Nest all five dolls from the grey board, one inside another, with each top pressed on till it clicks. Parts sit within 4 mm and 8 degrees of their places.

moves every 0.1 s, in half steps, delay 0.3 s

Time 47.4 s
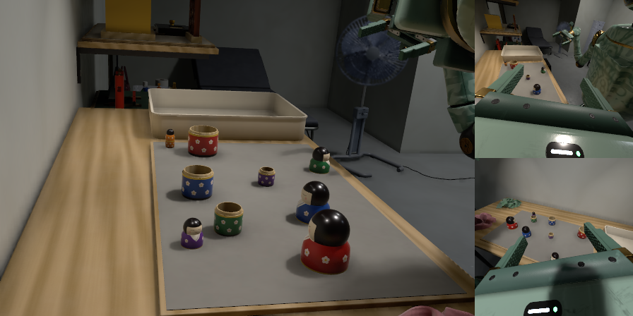C519 R576518513417525450444473578110e646568520 L547500373516512598598511483110e587545303

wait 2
R492498502496500500500
R477496507489498498500
R460496511484498500500
R444496511478498498500
R428498510473496495500
R409500508470496491500
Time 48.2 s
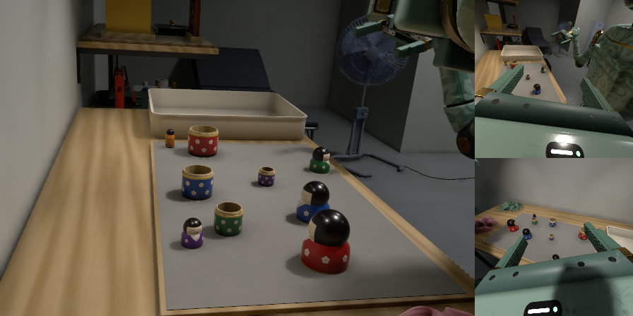C519 R572517514418523448443477579110e645567520 L547500373516512598598510483110e587545303

R392504500468496487500
R378510489467494482500
R365516476470494477500
R353522460473494472500e412466498
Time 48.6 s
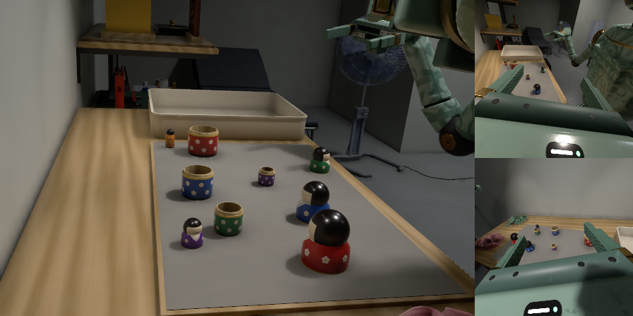C519 R555518515421516441440496580110e634566520 L547500373516512598598510483110e587545303

R350530446478496468500e414458499
R350540435485498463500e412450495 L503498499
R356550429495502462500e414442492
R365560429503506460500e417434490
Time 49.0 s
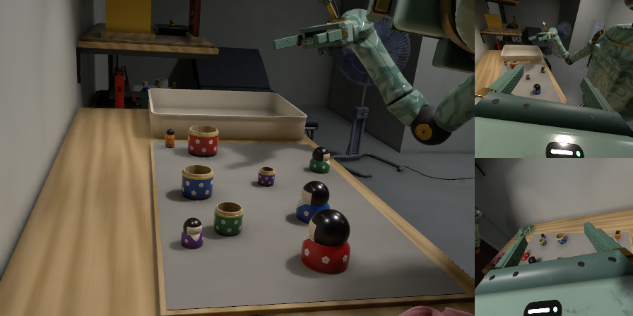C519 R525522509427516434438525574110e616561520 L547500373516512598598510483110e587545303

R382564444512512461500e425430489
R394568463520518463500e431426491
R407568488527522467500e438424490
R421560515531528472500e446422488
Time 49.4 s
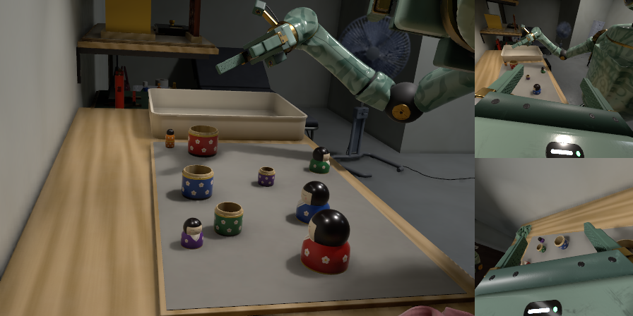C519 R496534494434534434449543574110e597548519 L547500373516512598598510483110e587545303

R435548545533532476500e455424489
R449532568536532482500e464426490
R460516585535532489500e470432491
R468498595535532493500e477436491
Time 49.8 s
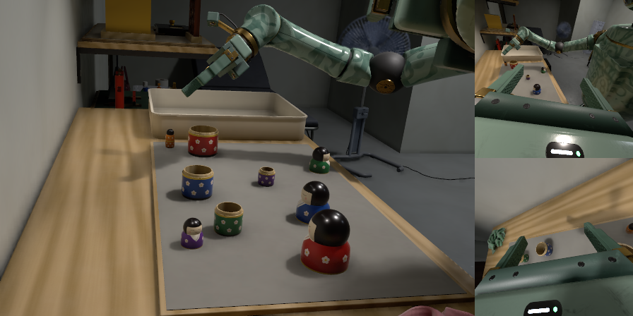C519 R479547492436558450468539586110e584532516 L547500373516512598598510483110e587545303

R477488596531530495500e482444491
R485480587526526499500e487454494
R492476575521520501500
R496478556516516500500
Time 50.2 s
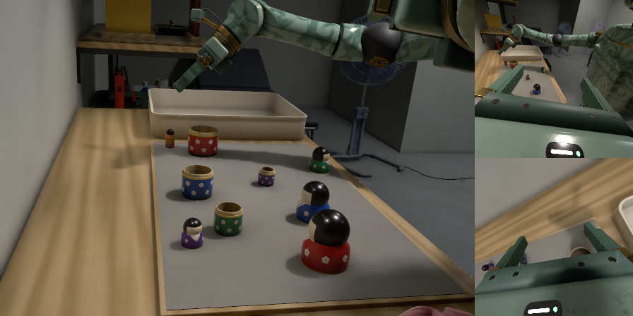C519 R469551512434574485495515599110e577517514 L547500373516512598598510483110e587545303

R500486535511510502500
R501492514
hold
hold
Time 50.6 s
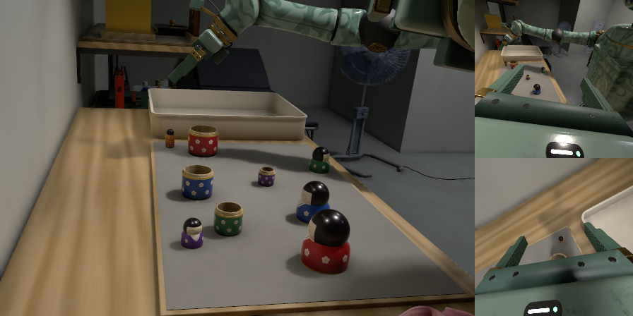C519 R467547525434575503507502600110e575509512 L547500373516512598598511483110e587545303

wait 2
R500500500
R500510500e497502501 L500508500e503500490
R498526499e498520515 L497524501e509508482
R499544502501500498500e499538528 L497542501e511520478
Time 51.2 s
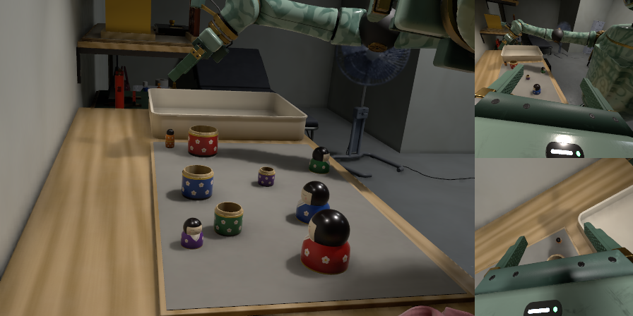C519 R467546527433574506509500600110e575509513 L547500373516512598598510483110e587545303

R498554503e500546535 L497550501e510532483
R499552502e501548536 L500550500e507538488
R503540499e503544537 L503542499500500500500e501540494
R503524499499500502500e503538537 L505530499e496538495
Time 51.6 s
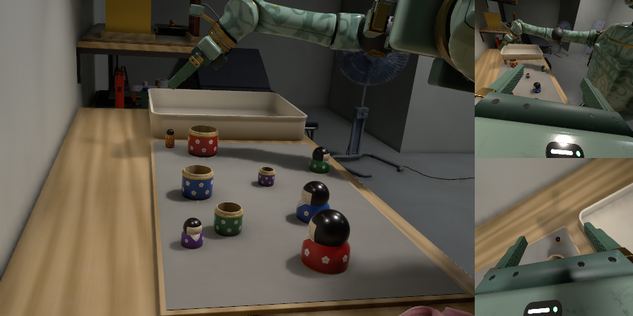C519 R467552527434575506509500600110e575513515 L547506373516512598598510483110e589547300

R503506499e504522528 L505514499e494524494
hold
R503492499 L504496500
hold
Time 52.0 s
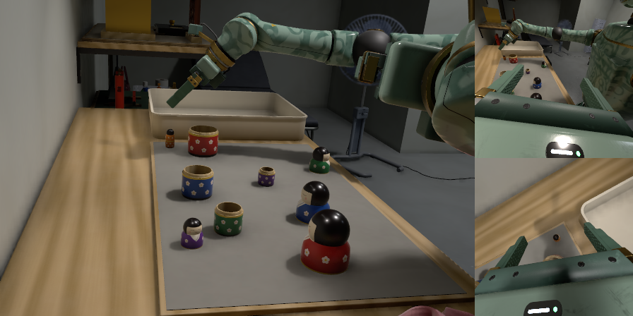C519 R466562527434575506509500600110e575523523 L547515373516512598598510483110e589555299

hold
R496522500500500500460
R489542498500500500460 L501500498
R486552496500500500460
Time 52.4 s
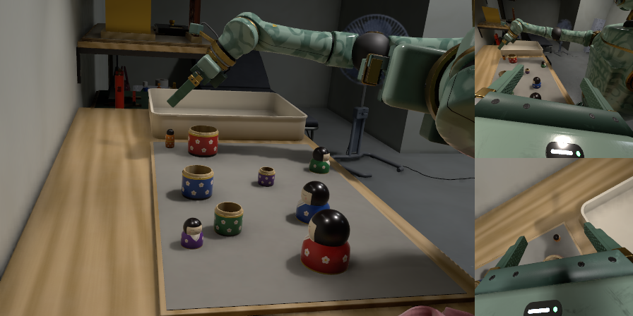C519 R467561527433574506509500600110e575523525 L547515373516512598598510483110e589556298

R486552496500500500471
R490552497
R494552499
R497540501
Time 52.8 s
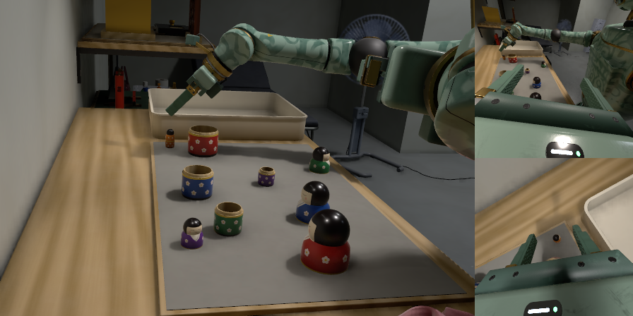C519 R465567527434575506509500600070e574526521 L547515373516512598598510483110e589556298

R500524500
R502510501
hold
hold
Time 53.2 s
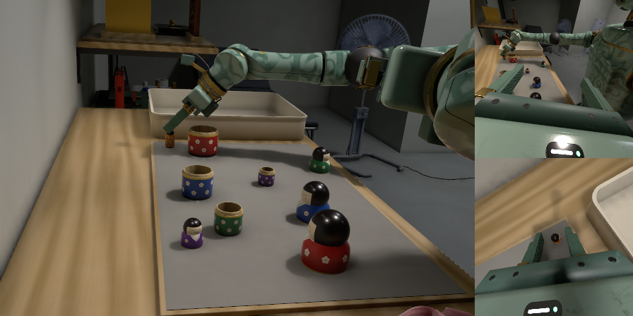C519 R463579526434575506509500600042e571531516 L547515373516512598598510483110e589556298

R501500498500500500460
R500500500500500500460
R500498500502500501466
R502498501
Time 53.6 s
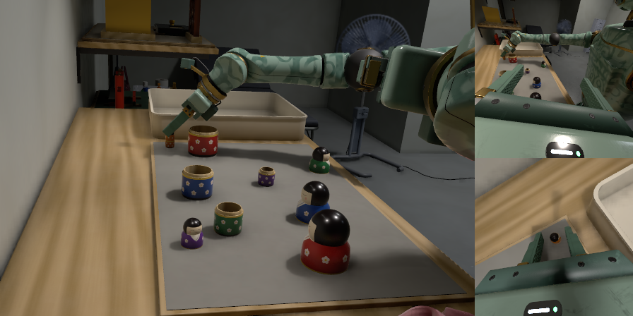C519 R463580526434575506509500600042e571532516 L547515373516512598598510483110e589556298

R502500501500500500500
hold
hold
R501498498
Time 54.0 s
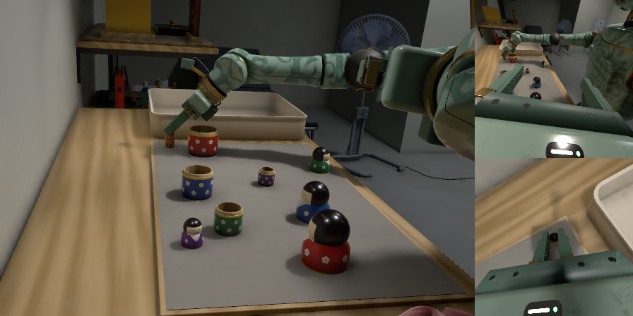C519 R463581526433574506509500600016e571532516 L547515373516512598598510483110e589556298

hold
hold
hold
hold
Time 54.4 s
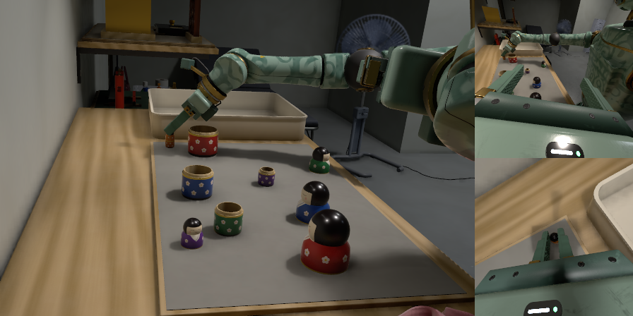C519 R463581526433574506509500600016e571532516 L547515373516512598598510483110e589556298

hold
R502498501
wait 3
R503474499500498500500
R507446497500494500500
R519424488500486500500
R533418476500478500500
R555432463500476500500
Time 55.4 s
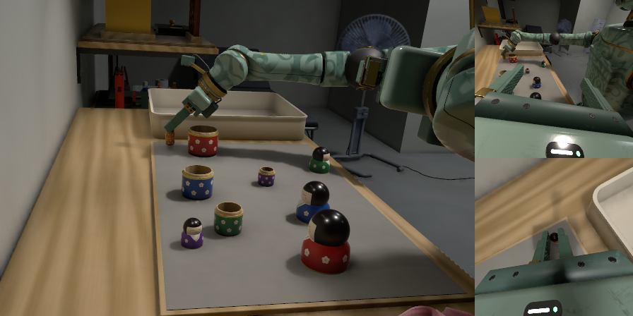C519 R463577526433574505508500600016e572531517 L547515373516512598598510483110e589556298

R573454453500476500500
R583478448500474500500
R588496444498474499500
R588508444498474499500
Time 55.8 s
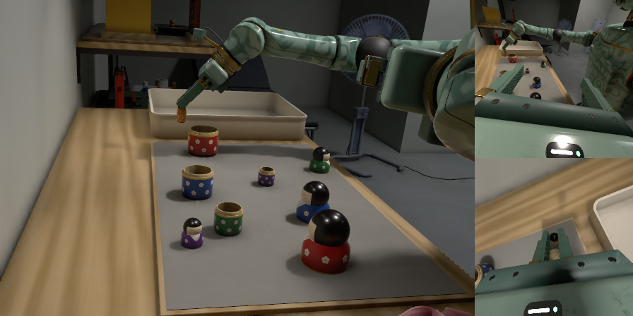C519 R472562520433574496493499600016e579525529 L547515373516512598598510483110e589556298

R589514442500474500500
R586520443501474498500
R586522443499474497500
R586524443498474499500
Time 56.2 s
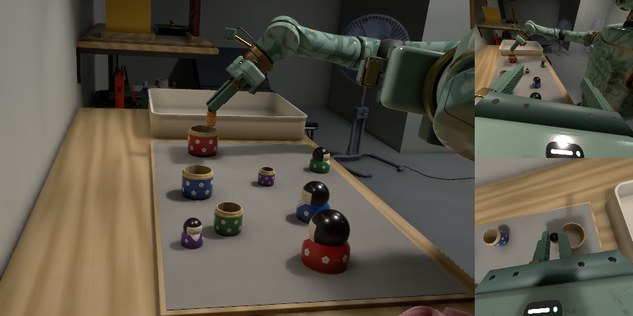C519 R490561508435574484475499597016e592527541 L547515373516512598598510483110e589556298

R587524445500476500500
R587522445501476498500
R582518447501476498500
R565512458498480499500
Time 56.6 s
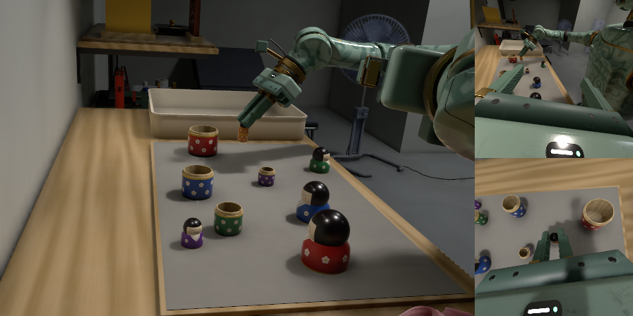C519 R506565498438574473460500592016e603529548 L547515373516512598598510483110e589556298

R543506472498486499500
R524502484
hold
hold
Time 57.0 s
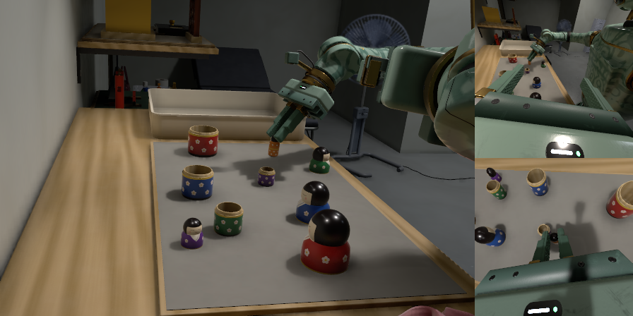C519 R524569487444574463445500584016e611531551 L547515373516512598598510483110e589556298

hold
R485500479
R472500457
R471504452
R476508462
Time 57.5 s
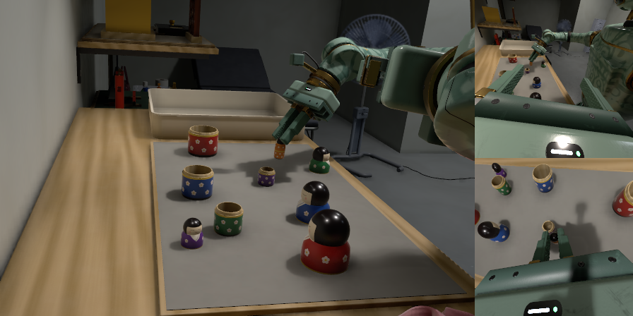C519 R526569485445574462444500583016e612531552 L547515373516512598598510483110e589556298

R487516478
R497524493
R500532500e503508499
R502534501
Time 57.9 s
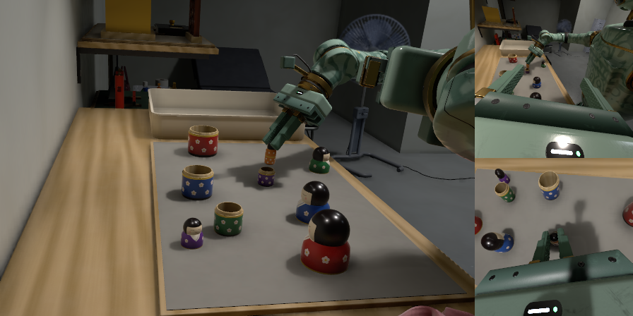C519 R520570477445574462443500582016e603533547 L547515373516512598598510483110e589556298

R502530501
R500520500500500500524
R500510500
hold
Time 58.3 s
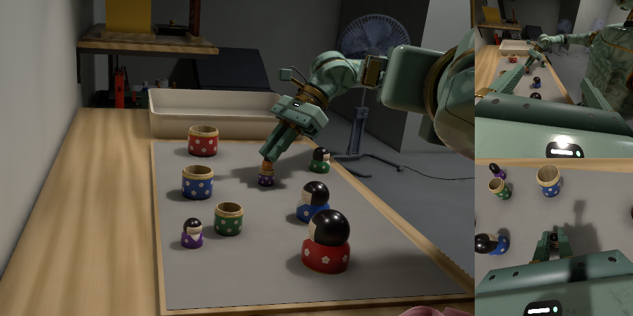C519 R519576476445574462444500583016e602535546 L547515373516512598598510483110e589556298

hold
hold
hold
R501496498
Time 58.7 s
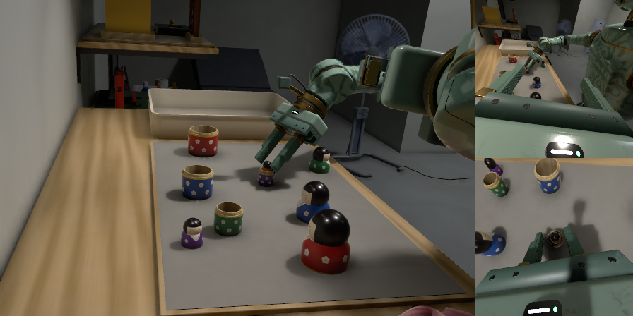C519 R519579476445574462443500583040e603537546 L547515373516512598598510483110e589556298

R496480491
R490466478500500500503
R477470449501500498500
R465482423502498497500
R457490408504498498500
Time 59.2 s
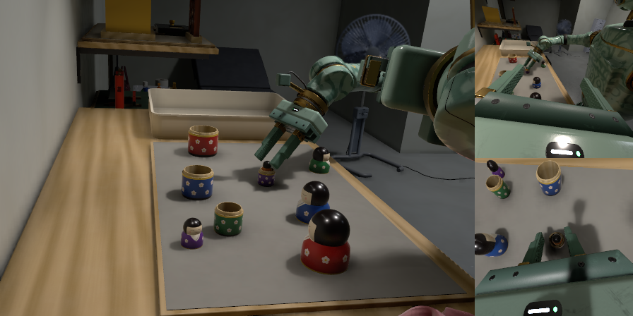C519 R519577474445574462444500583041e602536546 L547515373516512598598510483110e589556298

R459494410504500498504
R460496408502500497500
R458498407502498497500
R458500407502498497500
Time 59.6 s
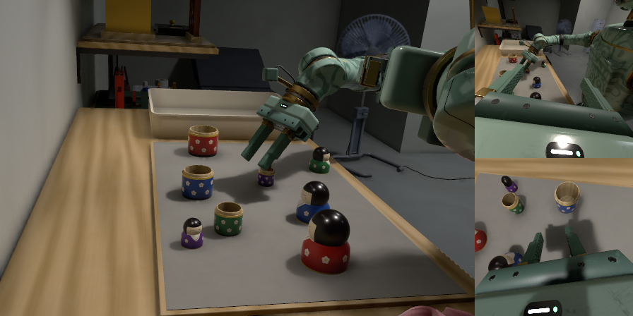C519 R511574458447576463443500582047e588535536 L547515373516512598598510483110e589556298

R459500410502498497505
R459500410
R459502410501500498500
R460502412502500497500
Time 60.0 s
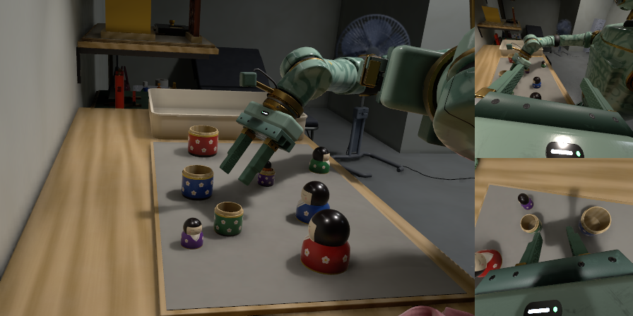C519 R502574439450579464442500581052e574535519 L547515373516512598598510483110e589556298

R462500416502498497500
R471500433
R480500455500500500503
R489498479
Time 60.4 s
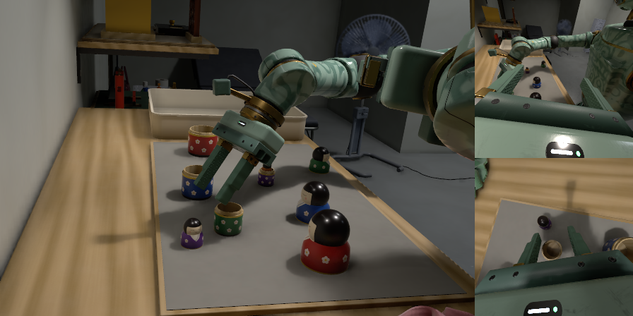C519 R493574420452581465441500581052e565533498 L547515373516512598598510483110e589556298

R497498493
hold
hold
hold
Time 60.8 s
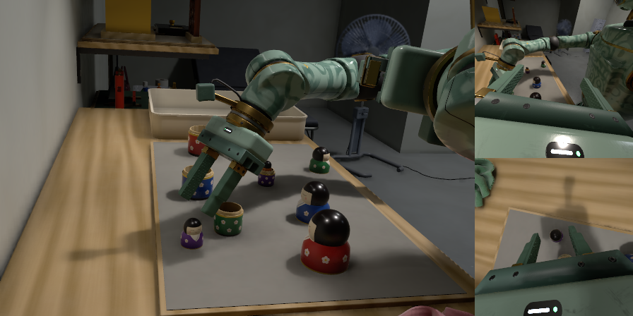C519 R489574411453581465441500581055e562531485 L547515373516512598598510483110e589556298

hold
R497514498502500501497
R491528495
R492536493
R498534496
R500524500
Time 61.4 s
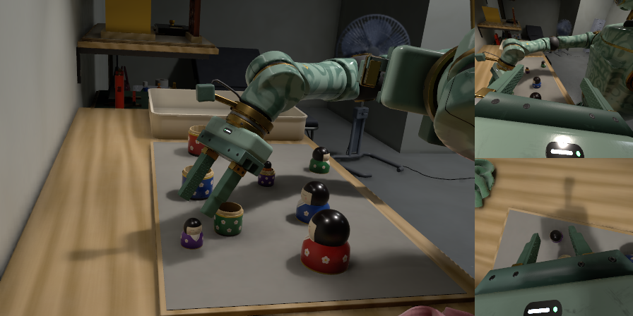C519 R488575411452581465441500581052e562532485 L547515373516512598598510483110e589556298

R502514501
hold
hold
R500498500
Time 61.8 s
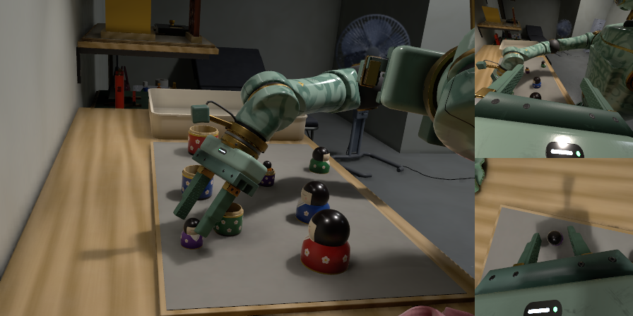C519 R487582410452581466441499581052e563535482 L547515373516512598598510483110e589556298

R500498500500500500460
R500498500500500500460
R502498501500500500465
hold
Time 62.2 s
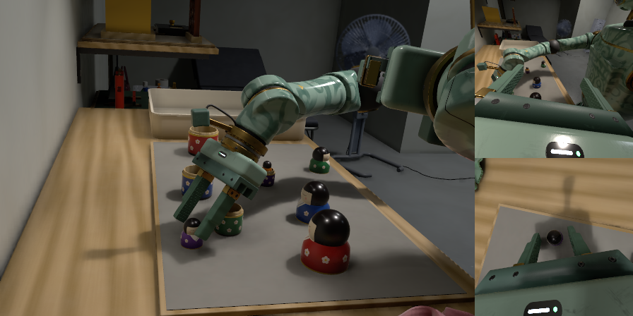C519 R487583410452581466441499581052e563536482 L547515373516512598598510483110e589556298

hold
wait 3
R502474501
R506450506
R519434526
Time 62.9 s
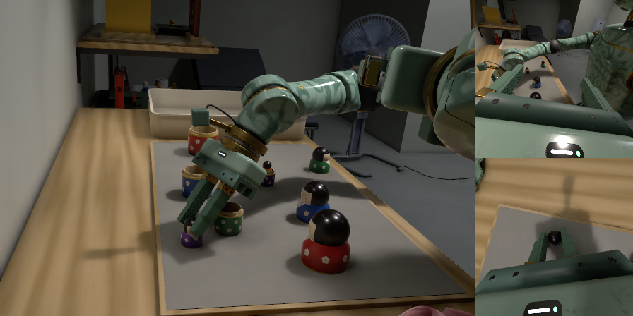C519 R487583410452581466441499581027e563536482 L547515373516512598598510483110e589556298

R532432548
R544444566
R551462578
R554478584
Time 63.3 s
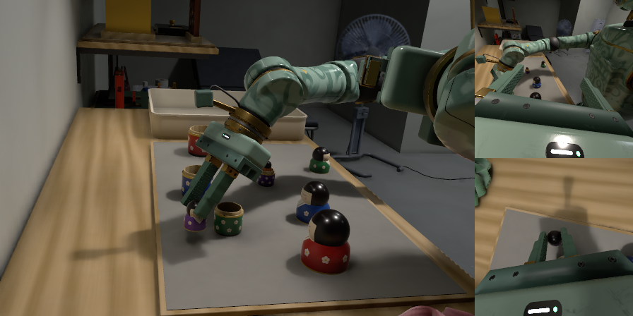C519 R488577411452581466441499581027e562531487 L547515373516512598598510483110e589556298

R555488587499502497500
R556496585
R556500588
R556504588502500501500
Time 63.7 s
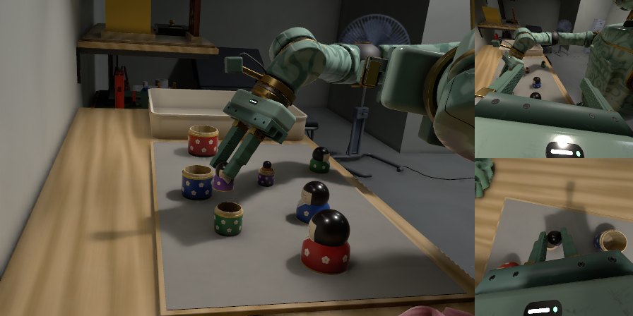C519 R497566426452581466441499581027e566528507 L547515373516512598598510483110e589556298

R556504588
R555506587
R556508585
R554508584501502498500
